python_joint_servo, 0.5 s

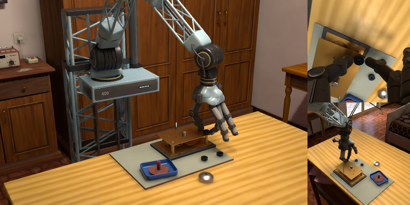R joints 3 33 22 104 -15 47 2, 693 159 87, 0 1 -100, 91 42 0, 26, tips 0 -25 175, 30 104 173, 0 24 178, -30 99 174. Torso joints 469. Camera 1799 -636 699, -83 43 -35, 46 89 -1
arm.servo_j([0.053, 0.570, 0.387, 1.807, -0.270, 0.819, 0.037])
arm.gripper.move(0.026)
arm.move_thumb(0.000, -0.025, 0.175)
arm.move_index(0.030, 0.104, 0.173)
arm.move_middle(0.000, 0.024, 0.178)
arm.move_ring(-0.030, 0.099, 0.174)
torso.move(0.469)

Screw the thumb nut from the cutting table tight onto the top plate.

arm.servo_j([0.235, 0.625, 0.638, 1.807, -0.459, 0.863, -0.787])
arm.gripper.move(0.028)
arm.move_thumb(0.000, -0.026, 0.176)
arm.move_index(0.030, 0.124, 0.157)
arm.move_ring(-0.030, 0.122, 0.158)
